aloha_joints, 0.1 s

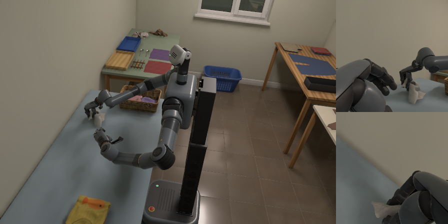R joints 45 35 -58 84 22 -59 59, 683 -103 888, 5 -1 -100, 100 6 5, 2, tips 17 31 124, 24 50 125, 6 49 125, -13 49 121. L joints -12 83 -26 116 3 30 94, 449 205 1008, 2 -79 -61, -85 31 -43, 44, tips 17 -17 124, 26 -76 125, 6 -77 124, -15 -77 121. Torso joints 711. Base. Camera -18 1423 2098, 7 -82 -57, -98 -15 9
[-0.217, 1.454, -0.453, 2.029, 0.054, 0.525, 1.648, 0.45, 0.017, -0.017, 0.124, 0.026, -0.076, 0.125, 0.006, -0.077, 0.124, -0.015, -0.077, 0.121, 0.778, 0.611, -1.006, 1.467, 0.389, -1.038, 1.025, 0.02, 0.017, 0.031, 0.124, 0.024, 0.050, 0.125, 0.006, 0.049, 0.125, -0.013, 0.049, 0.121, 0.711, 0.000, 0.000, 0.000]

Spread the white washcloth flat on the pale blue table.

[-0.218, 1.455, -0.451, 2.031, 0.054, 0.524, 1.649, 0.45, 0.017, -0.016, 0.124, 0.026, -0.076, 0.125, 0.006, -0.077, 0.124, -0.016, -0.077, 0.121, 0.801, 0.663, -1.001, 1.541, 0.437, -1.060, 1.008, 0.00, 0.020, 0.063, 0.110, 0.022, 0.031, 0.116, 0.006, 0.038, 0.119, -0.013, 0.048, 0.121, 0.711, 0.000, 0.000, 0.000]
